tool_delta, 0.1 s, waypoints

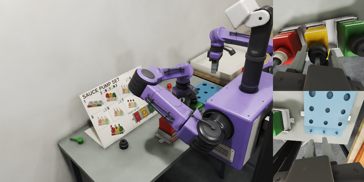R 402 704 1264, 0 100 0, 52 0 86, 20. L 186 792 1052, 0 100 0, 93 0 38, 54. Base. Camera 925, -4 54 84, 100 7 0

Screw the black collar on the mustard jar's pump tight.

R500499500 L500499501500500501486 B500500500
